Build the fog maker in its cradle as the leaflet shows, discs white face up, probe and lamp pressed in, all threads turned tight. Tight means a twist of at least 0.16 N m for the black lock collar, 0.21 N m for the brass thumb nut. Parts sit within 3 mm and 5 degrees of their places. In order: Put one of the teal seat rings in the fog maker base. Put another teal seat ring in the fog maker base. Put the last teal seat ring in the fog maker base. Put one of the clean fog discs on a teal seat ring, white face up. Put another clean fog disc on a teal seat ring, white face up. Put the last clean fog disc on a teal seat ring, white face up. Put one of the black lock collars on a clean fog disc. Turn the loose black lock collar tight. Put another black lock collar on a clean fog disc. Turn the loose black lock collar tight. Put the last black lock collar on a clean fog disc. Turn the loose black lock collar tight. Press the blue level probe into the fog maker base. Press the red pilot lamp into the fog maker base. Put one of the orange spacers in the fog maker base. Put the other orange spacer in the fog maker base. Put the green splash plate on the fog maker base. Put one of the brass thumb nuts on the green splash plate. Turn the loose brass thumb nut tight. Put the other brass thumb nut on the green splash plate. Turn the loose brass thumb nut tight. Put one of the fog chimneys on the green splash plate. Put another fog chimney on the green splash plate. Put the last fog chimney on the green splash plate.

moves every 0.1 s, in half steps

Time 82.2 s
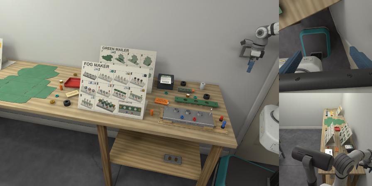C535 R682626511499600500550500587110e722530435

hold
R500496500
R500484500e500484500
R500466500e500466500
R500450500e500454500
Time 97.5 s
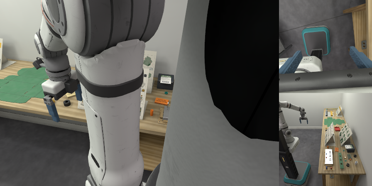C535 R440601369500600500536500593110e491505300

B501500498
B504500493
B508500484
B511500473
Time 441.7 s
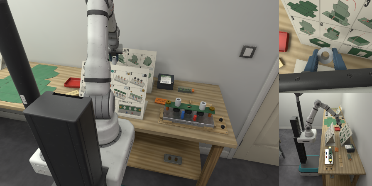C535 R460626529495592540600502509030e465516430

R613492453500512500500
R611492453500510500500
R611492451500512500500
R610494450498512501500
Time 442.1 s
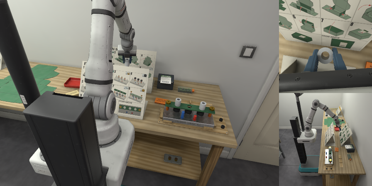C535 R485624518497592540600503501030e472513423

R610496448500512500500
R610498448499510498500
R609498444499510498500
R606500442500512500500
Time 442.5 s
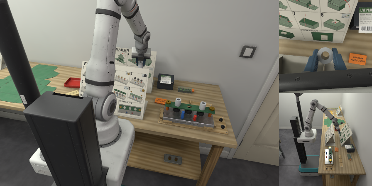C535 R505624509500592540600503494030e478512417

R606504440500512500500
R605508439500510500500
R603512437499508498500
R600516434499508498500
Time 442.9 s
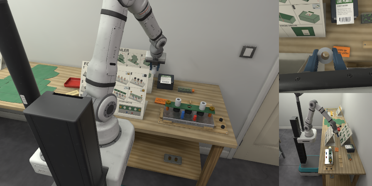C535 R529625495503591541599503486030e485512414

R597520433499506498500
R597522431501506498500
R596526429501506498500
R592532428
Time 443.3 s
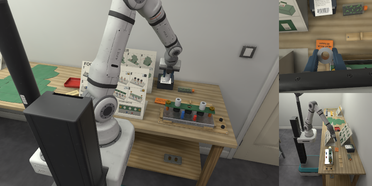C535 R548629481505591541598502482030e494514411

R589538426499504498500
R587542427501504498500
R583546428
R580552429501502496500
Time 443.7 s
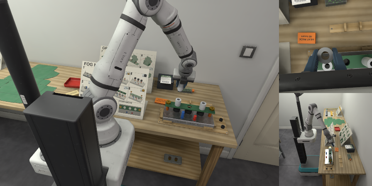C535 R566637467507591542598502480030e506518409

R571560436
R555564447
R538556464
R520542482
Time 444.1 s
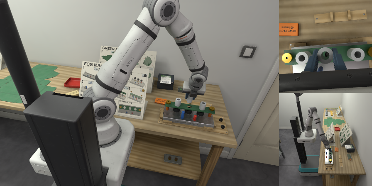C535 R577648457508591542598500480030e519525408

R509526493
hold
hold
hold
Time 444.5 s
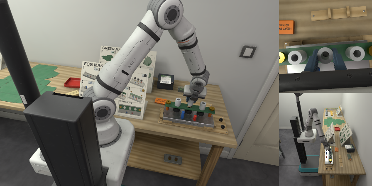C535 R579653455509591541598500480030e521527408

hold
R499506498
R499510498502500499500
R499514498
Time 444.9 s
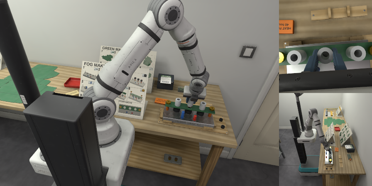C535 R579654455509590542598500480030e522527408

R499512498
R499512498
R500508500
hold
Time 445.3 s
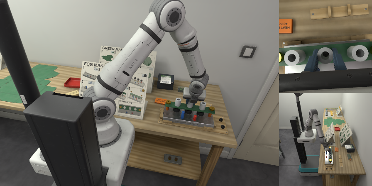C535 R579656455509590542598500480030e523528409

R500502500
R500500500
hold
hold
R500502500
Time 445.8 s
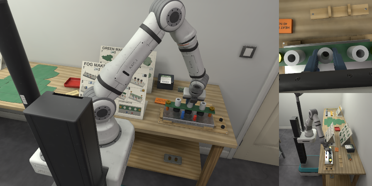C535 R579657455509590542598500480030e523528409

R500506500500500500512
hold
hold
hold
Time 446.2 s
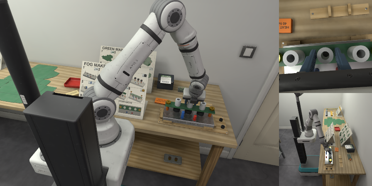C535 R579657455509590542598500480042e524529409

R500498500
R500488500
R500472500
R499444498498500499500
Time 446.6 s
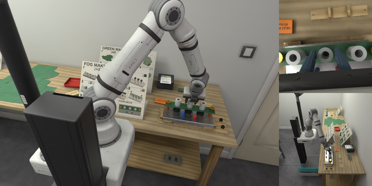C535 R579654455509590542598500480042e522528408

R498422494494500500500
R496414485487500504500
R492420473475500507538
R494436464467500507500
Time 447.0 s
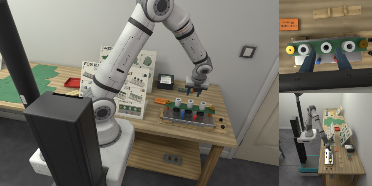C535 R578637451507595531598500480049e512520405

R493452462462500507500
R493464460462500507500
R493470462463500509500
R493476469471500506500
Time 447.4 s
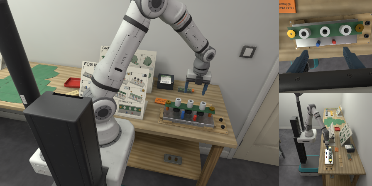C535 R576630444502600507598500480080e508518406

R496482480480500504500
R497490490490500503500
hold
R500500500498500501500
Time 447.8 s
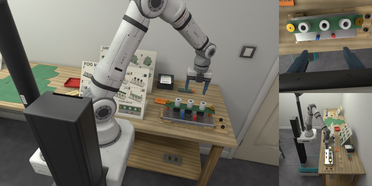C535 R576628442500600501598500480080e507518406

hold
R500500500
hold
hold
